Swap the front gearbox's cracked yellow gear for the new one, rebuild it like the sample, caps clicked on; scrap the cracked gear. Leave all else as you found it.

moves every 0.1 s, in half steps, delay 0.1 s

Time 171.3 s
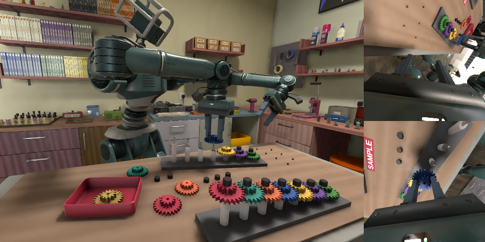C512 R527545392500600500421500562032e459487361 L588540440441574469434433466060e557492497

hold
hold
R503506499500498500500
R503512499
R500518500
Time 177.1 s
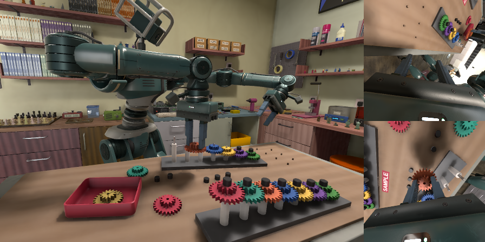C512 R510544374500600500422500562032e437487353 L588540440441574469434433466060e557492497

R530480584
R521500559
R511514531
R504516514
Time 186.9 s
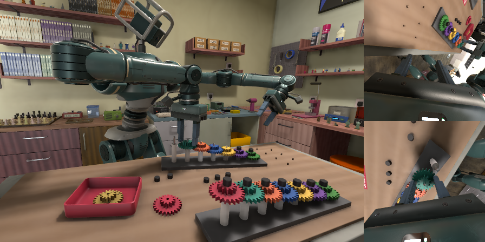C512 R505548389500600500421500561046e440491353 L588540440441574469434433466060e557493497

R490454456
R484466428
R479496409
R475520398e442504494
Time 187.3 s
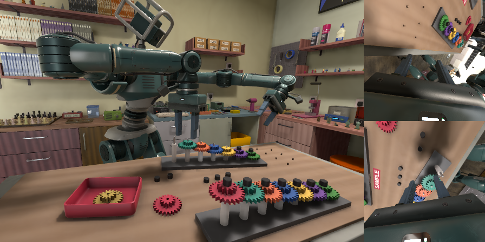C512 R502541378500600500421500561046e434488352 L588540441441574469434433466060e557493497

R475532398e450506496
R476538401e458510498
R476544401498502499500e468516501
R477546404e475512500
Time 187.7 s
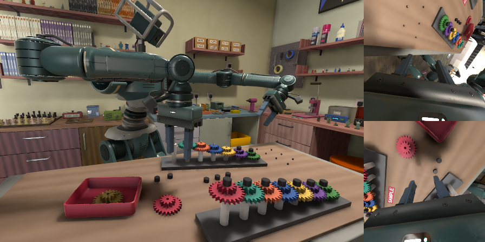C512 R497548356500600500421499561046e423490351 L588540440441574469434433466060e557492497

R479546409
R483540427
R488530450
R494518474
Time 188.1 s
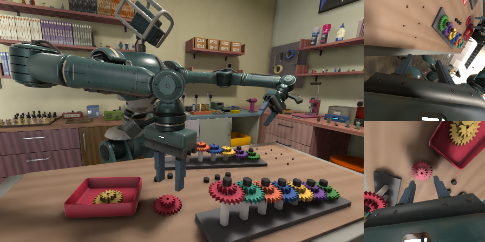C512 R492558338500600500421499561046e419493352 L588540440441574469434433466060e557492497

hold
hold
R500500500
hold
R500508500
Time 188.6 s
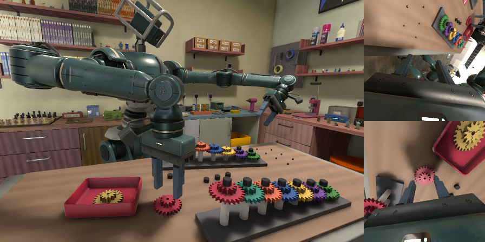C512 R491559336500600500421500561046e419493352 L588540440441574469434433466060e557492497

R501520503
R501530503
R499532502
R500522500
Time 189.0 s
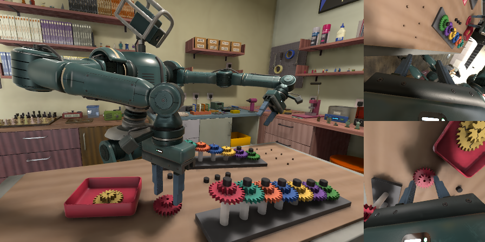C512 R492565336500600500421500561046e420495352 L588540440441574469434433466060e557492497

R500510500
hold
hold
R500500500501502498460
R500500500500502500460
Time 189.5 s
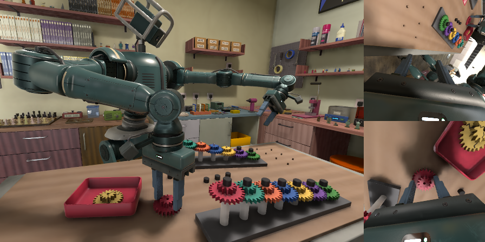C512 R492566336500600500421500561046e420496352 L588540440441574469434433466060e557492497

R498500499500500500460
R500500500500498500465
R500500500500500500500
hold
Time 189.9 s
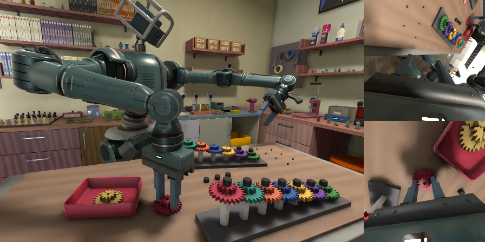C512 R491566336500600500421500562032e420496352 L588540440441574469434433466060e557492497

R500492500
R501478503
R500462521
R501450548
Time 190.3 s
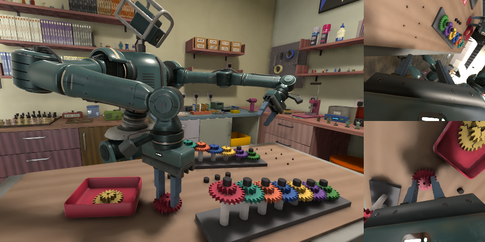C512 R492564337500600500421500562032e420495352 L588540440441574469434433466060e557492497

R502442572
R502440585
R504442590
R503446592
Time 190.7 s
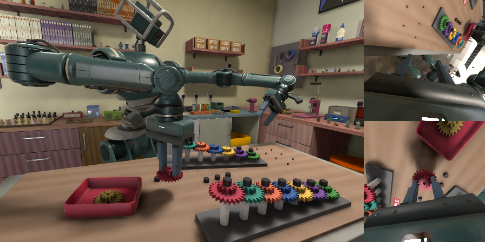C512 R492552350500600499421501562032e417492352 L588540441441574469434433466060e557492497

R504450593e518480501
R503454595e525478500
R504460598502498501500
R503470592
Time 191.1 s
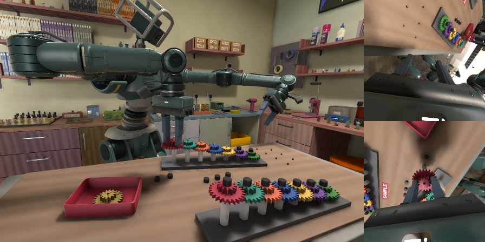C512 R493541371501600499422501562032e421488351 L588540440441574469434433466060e557492497

R502484576502500501500
R501506548
R501514523
hold
